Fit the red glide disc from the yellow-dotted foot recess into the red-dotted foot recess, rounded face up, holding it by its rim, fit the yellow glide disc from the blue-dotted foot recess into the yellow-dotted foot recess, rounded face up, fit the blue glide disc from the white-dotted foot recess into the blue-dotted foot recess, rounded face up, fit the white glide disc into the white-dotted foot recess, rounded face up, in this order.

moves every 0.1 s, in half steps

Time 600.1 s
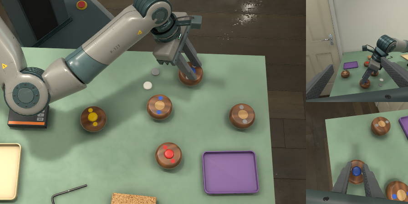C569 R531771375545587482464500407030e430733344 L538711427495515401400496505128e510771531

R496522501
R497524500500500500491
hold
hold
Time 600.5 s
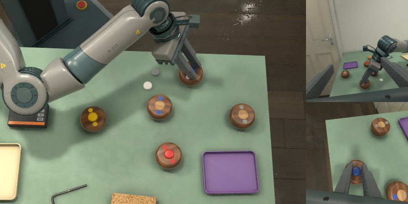C569 R531771375547586482464500407024e429734344 L538711427495515401400496505128e510771530

R496524498501500504500
R496522498
R496512498
R494500499
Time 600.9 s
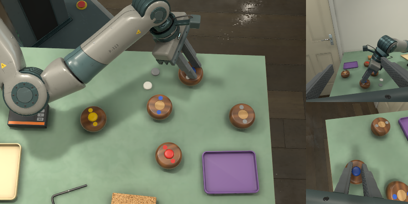C569 R531771375546587482464500407024e430734344 L538712427495515401400496505128e510771530

R496492501
R495480497
R483466482500502500500
R467458465500504500500e479486476
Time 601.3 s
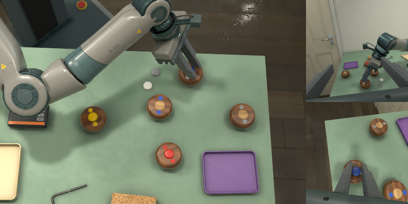C569 R529767373545587482463500407024e430732343 L538712427495515401400496505128e511771530

R443464438500506500500e450490460
R424474415500510500500e426494449
R413492403500510500500e407498444
R414508405500510500500e402504450
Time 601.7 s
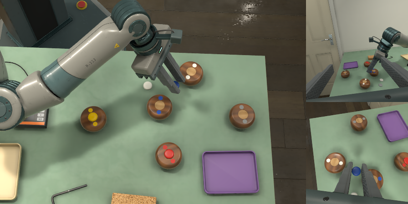C569 R517764359544587480458500409024e418731335 L538711427495515401400496505128e510771531

R432522424500508500500
R453528448500506500500
R475520472
hold
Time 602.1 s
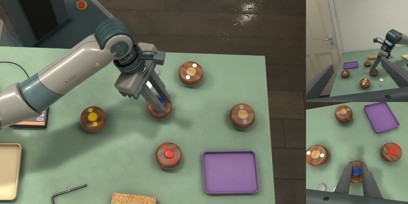C569 R509768350544587478455500410024e406732330 L538711427495515401400495505128e510771531

R496502498
hold
R497498500500502500500
R497498500
hold
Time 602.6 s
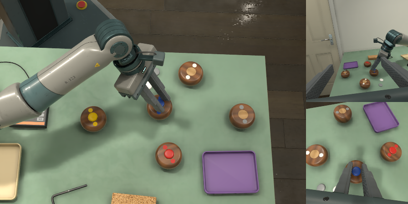C569 R509768350543587478455500411024e406732330 L538712427495515401400495505128e510771531

R498500501
R498508501
R499514498
R499514498
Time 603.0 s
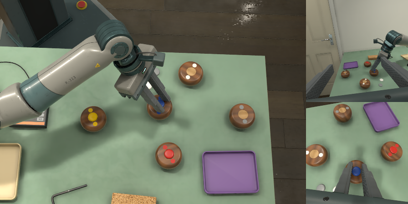C569 R509770350543587478455500411024e405733331 L538711427495515401400496505128e510771531

R497508500500500500506
hold
hold
hold
R497498500
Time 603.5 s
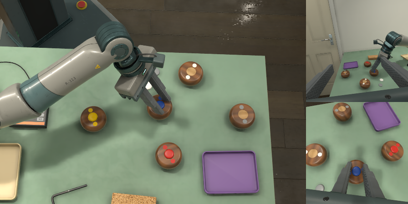C569 R509771350543587478455500411030e405734331 L538711427495515401400496505128e510771531

R497490500
R498480501
R495458509500498500500
R487444526500496500500
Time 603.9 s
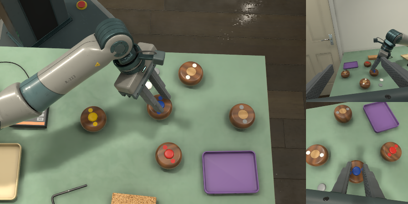C569 R509766351543587478455500411030e406732330 L538712427495515401400495505128e510771531

R472452558501492502500
R457478588501492502500e513510510
R456528589500490503500e501536520
R465570571500490503500e486552527
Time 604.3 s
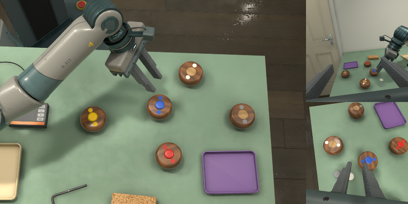C569 R503765364544588480460499408030e408733331 L538711427495515401400496505128e510771531

R478584540
R489572519501494502500
R494544505
hold
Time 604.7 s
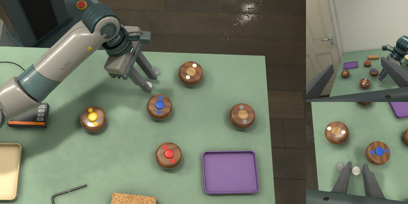C569 R501777368543588482463499407030e404739334 L538712427495515401400495505128e510771531

hold
hold
R497506500
R499512498
R499514498
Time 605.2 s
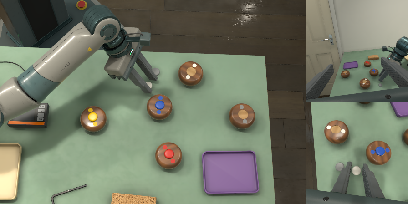C569 R501778368543588482463499407030e403740334 L538712427495515401400495505128e510771531

R498510501
hold
hold
R497500500502500499491
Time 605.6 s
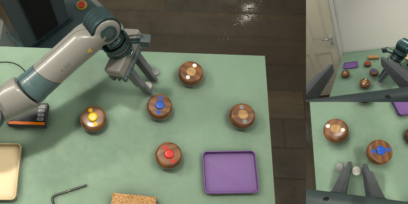C569 R501779368543588482463499407030e403741335 L538711427495515401400496505128e510771531

hold
R497498500500500500500
R498490501
R498480501
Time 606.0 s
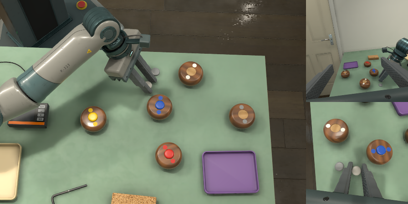C569 R501779368543588483463500407024e403741334 L538712427495515401400495505128e510771531

R504462502500498500500
R514446504500496500500
R535432508500494500500
R555426515500492500500e568464505
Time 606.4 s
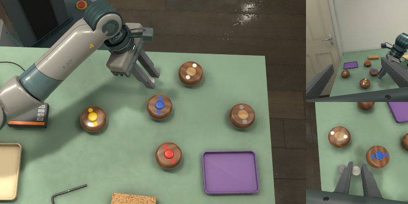C569 R503771368544588484465500406024e407736333 L538711427495515401400496505128e510771531

R577442520500492500500
R592464526500492500500
R601490527499492498500
R598508527499492498500
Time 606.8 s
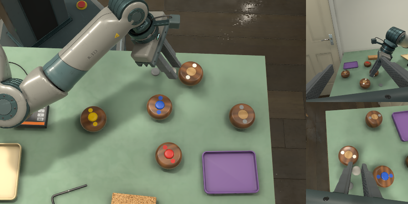C569 R519764372544589486470500405024e422731337 L538712427495515401400495505128e510771531

R576520521500492497500
R551524513500494497500
R525518506
hold
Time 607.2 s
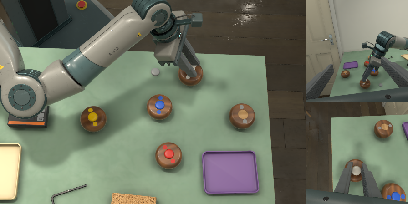C569 R530768375545589488473500404024e429730342 L538712427495515401400496505128e510771531

hold
hold
R497508500
R497516500
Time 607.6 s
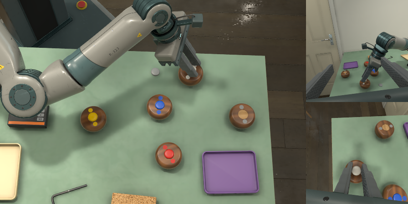C569 R531769375545588488473500404024e429731342 L538712427495515401400496505128e510771531

R497516500
R497508500500500500510
R497502500500500500506
hold
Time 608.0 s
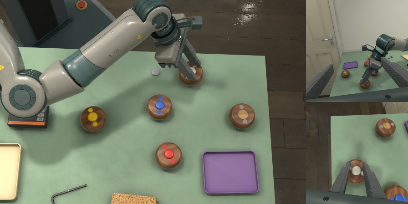C569 R531771375545588487473500404034e429732342 L538712427495515401400495505128e510771531

hold
R498498501
R498490501
R498480501500500500513
R494462502
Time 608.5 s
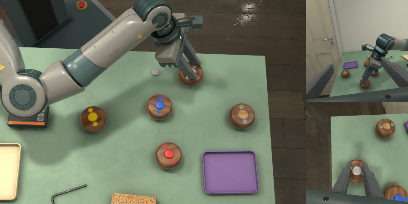C569 R531770375545588487473500404030e429731342 L538712427495515401400495505128e510771531

R487446503500500500527e508482494
R474426506
R461412508500500500514
R449406513
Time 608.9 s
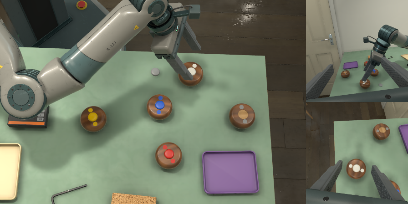C569 R527758376545588488473500404080e430727340 L538712427495515401400495505128e510771531

R443410515
R447428514e497458477
R460448511e499450476
R477470506e497462480
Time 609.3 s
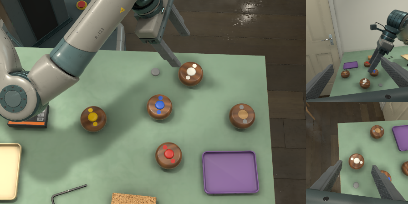C569 R519745379545588487473500404080e429719336 L538711427495515401400496505128e510771531

R487486503
hold
hold
hold
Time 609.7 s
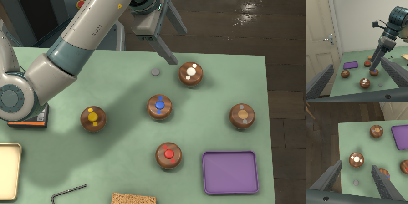C569 R517743379545588487473500404080e429716335 L538712427495515401400495505128e510771531

hold
hold
hold
hold
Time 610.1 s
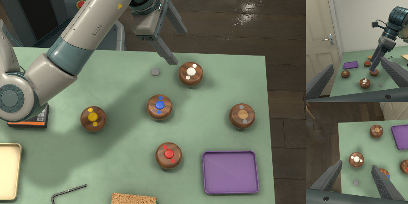C569 R517743379545588487473500404080e429716335 L538712427495515401400495505128e510771531

hold
hold
hold
hold
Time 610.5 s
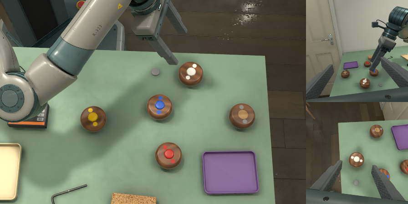C569 R517743379545588487473500404080e429716335 L538712427495515401400495505128e510771531

done
